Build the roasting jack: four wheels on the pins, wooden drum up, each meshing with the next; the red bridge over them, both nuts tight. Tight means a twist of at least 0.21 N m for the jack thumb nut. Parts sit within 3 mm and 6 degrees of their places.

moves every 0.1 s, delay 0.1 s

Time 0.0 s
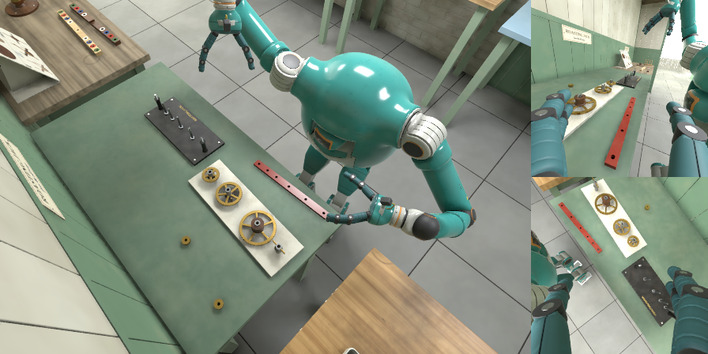C559 R472652439496590457403487480126t500425646i512574647m488574647e468649518 L555697355410507543543494590126t500575645i512426647m488426647e662736356

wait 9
R501501498t500501500i500499500m500499500 L501499498t500499500i500501500m500501500
R504506487500501500500t500509500i500491500m500491500 L505491490t500491500i500509500m500509500
R507513473499501499500t500512500i500488500m500488500 L509483480499500499500t500488500i500512500m500512500
R510518461498502499500t500511499i500489499m500489499 L512478472496497495500t500489500i500511500m500511500
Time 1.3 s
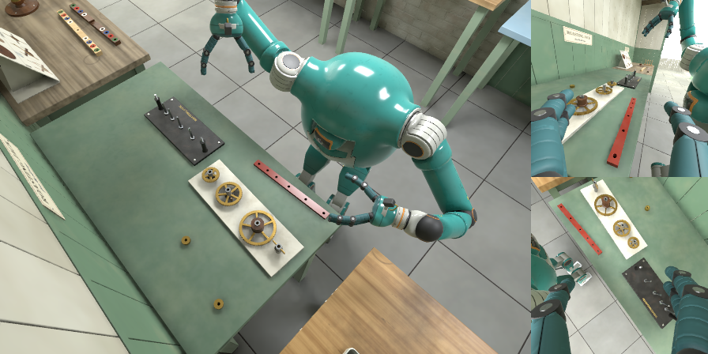C559 R473654433496590457403487481115t500433646i512565647m488565647e466648516 L557693350410508543542494590115t500567646i512435647m488435647e662734353

R512521455498503499500t500508499i500490499m500490499 L513475470492494490500t500492500i500511500m500511500
R514522453498504498500t500506500i500489500m500489500 L512476474487491485500t500494500i500511500m500511500
R514522453497504498500t500506500i500488500m500488500 L509480478484488481500t500494500i500511500m500511500
R514522453497504498500t500506500i500488500m500488500 L506483483483488479500t500494500i500511500m500511500
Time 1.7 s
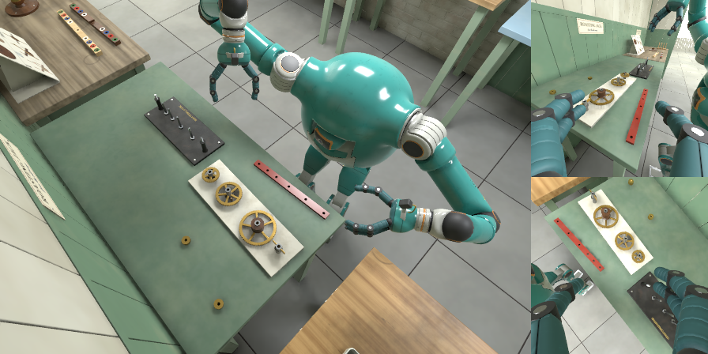C559 R479663416496589455402488486095t500442646i512554647m488554647e455648503 L562685340409529531532501595095t500558646i512446647m488446647e667720343

R514523452497505497500t500507500i500488500m500488500e469513436 L505484487483488478500t500493500i500511496m500511496
R514523452497505497500t500508500i500488500m500488500 L505485491483489478500t500492499i500511491m500511491
R514522453496505498500t500509500i500495500m500495500 L505485495483490477500t500492500i500513485m500513485
R513522453496505498500t500509500i500495500m500495500 L505485497483490477500t500491496i500511488m500511488
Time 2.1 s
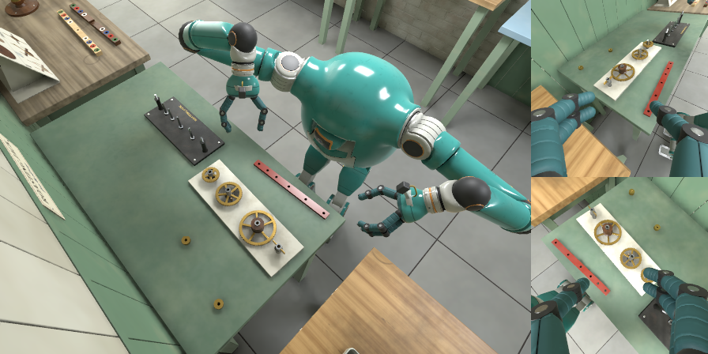C559 R485672395495587452401491493072t500451646i512539647m488539647e442654475 L565679334422563504519517597071t500550646i512462641m488462641e672689335

R513522453496506498500t500509500 L506484496484490477500t500491493i500509493m500509493
R513523452497506498500t500499500i500499500m500499500 L506485494486491479500t500491489i500503497m500503497
R513523452497505498500t500506499i500493499m500493499 L506486493489493483500t500488487i500503499m500503499
R513523452497504498500t500503500i500499500m500499500 L504492496494497490500t500490491
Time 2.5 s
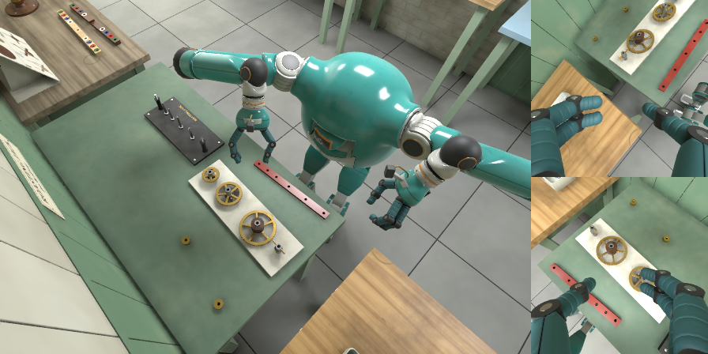C559 R492683372494585448400494503061t500458645i512536646m488536646e440661445 L568673330451584477514534593046t500535634i512472631m488472631e667650338

R513523453497504497500t500505500 Lt500494499
R512523453497505498500 Lt500498504i500507498m500507498
R511522454497504499500 L500500499t500503501i500501500m500501500
R510520458497503499500e512510470 Lt500500497
